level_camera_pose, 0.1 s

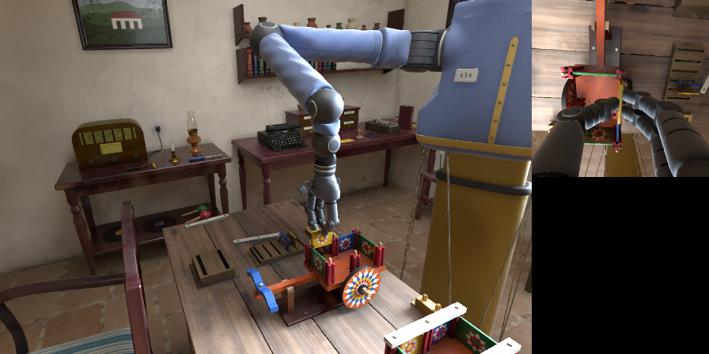R 148 470 819, -1 100 2, -40 -2 92, 0, tips 0 -12 176, 15 11 177, -15 11 178. Base. Camera 676, -1 34 94, 100 4 0
R537617455499600502460498592000t500500500i500500500m500500500 B500500500

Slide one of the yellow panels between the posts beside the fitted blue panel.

R537622455499600502460498592001t500511496i500491496m500491496
